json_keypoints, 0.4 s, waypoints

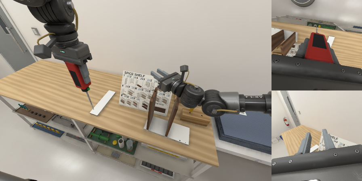R 635 24 454, 69 73 0, 73 -69 0, 32. L 414 281 535, 1 0 -100, 20 98 0, 42. Base. Head 12 42. Camera 131 20 773, 73 16 -67, 21 -98 0
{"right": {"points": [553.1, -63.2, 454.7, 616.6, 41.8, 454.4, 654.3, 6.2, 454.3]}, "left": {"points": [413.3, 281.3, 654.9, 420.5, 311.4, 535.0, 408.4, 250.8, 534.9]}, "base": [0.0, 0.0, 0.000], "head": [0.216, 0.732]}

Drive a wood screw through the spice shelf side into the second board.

{"right": {"points": [553.6, -66.5, 453.9, 617.1, 38.5, 453.6, 654.9, 2.9, 453.5]}, "left": {"points": [414.9, 278.5, 656.0, 420.9, 304.1, 536.0, 410.7, 253.0, 535.9]}, "base": [-4.0, 0.0, 0.023], "head": [0.213, 0.732]}
